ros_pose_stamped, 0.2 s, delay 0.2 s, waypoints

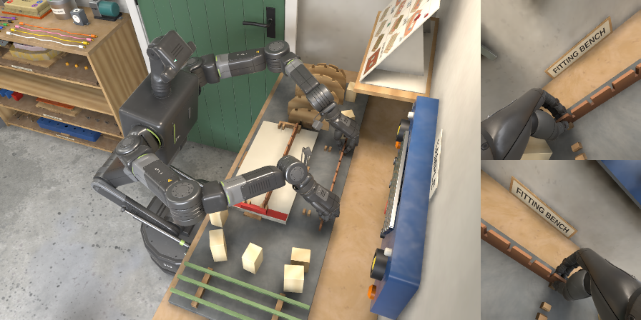R 690 -163 49, 1 0 -100, 100 0 1, 2, tips 15 39 124, 24 55 126, 6 55 125, -10 40 63, -21 39 56. L 690 125 50, 1 0 -100, -100 0 -1, 2, tips 15 -38 124, 24 -55 126, 6 -55 126, -10 -40 62, -21 -40 56. Base. Camera 755 -819 1071, -30 58 -76, 92 37 -8
right_pose: {position: {x: 0.6900, y: -0.1629, z: 0.0487}, orientation: {x: 0.706, y: 0.708, z: 0.004, w: 0.003}}
right_gripper: {position: 0.0017}
right_thumb: {thumb_x: 0.0151, thumb_y: 0.0386, thumb_z: 0.1240}
right_index: {index_x: 0.0238, index_y: 0.0552, index_z: 0.1256}
right_middle: {middle_x: 0.0061, middle_y: 0.0554, middle_z: 0.1252}
right_ring: {ring_x: -0.0097, ring_y: 0.0397, ring_z: 0.0628}
right_little: {little_x: -0.0207, little_y: 0.0391, little_z: 0.0564}
left_pose: {position: {x: 0.6900, y: 0.1248, z: 0.0497}, orientation: {x: -0.707, y: 0.707, z: -0.005, w: 0.005}}
left_gripper: {position: 0.0015}
left_thumb: {thumb_x: 0.0151, thumb_y: -0.0380, thumb_z: 0.1245}
left_index: {index_x: 0.0242, index_y: -0.0546, index_z: 0.1256}
left_middle: {middle_x: 0.0059, middle_y: -0.0545, middle_z: 0.1256}
left_ring: {ring_x: -0.0100, ring_y: -0.0403, ring_z: 0.0620}
left_little: {little_x: -0.0209, little_y: -0.0401, little_z: 0.0557}
base: {forward: 0.0000, left: 0.0000, turn_left: 0.000}

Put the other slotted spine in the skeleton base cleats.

right_pose: {position: {x: 0.6900, y: -0.1629, z: 0.0687}, orientation: {x: 0.706, y: 0.708, z: 0.004, w: 0.003}}
right_gripper: {position: 0.0002}
right_thumb: {thumb_x: 0.0160, thumb_y: 0.0481, thumb_z: 0.1209}
right_index: {index_x: 0.0225, index_y: 0.0501, index_z: 0.1236}
right_middle: {middle_x: 0.0056, middle_y: 0.0506, middle_z: 0.1231}
right_ring: {ring_x: -0.0096, ring_y: 0.0396, ring_z: 0.0587}
right_little: {little_x: -0.0205, little_y: 0.0391, little_z: 0.0530}
left_pose: {position: {x: 0.6900, y: 0.1248, z: 0.0697}, orientation: {x: -0.707, y: 0.707, z: -0.005, w: 0.005}}
left_gripper: {position: 0.0000}
left_thumb: {thumb_x: 0.0161, thumb_y: -0.0505, thumb_z: 0.1203}
left_index: {index_x: 0.0222, index_y: -0.0487, index_z: 0.1236}
left_middle: {middle_x: 0.0055, middle_y: -0.0487, middle_z: 0.1232}
left_ring: {ring_x: -0.0099, ring_y: -0.0408, ring_z: 0.0577}
left_little: {little_x: -0.0209, little_y: -0.0403, little_z: 0.0533}
base: {forward: -0.0005, left: 0.0005, turn_left: 0.000}
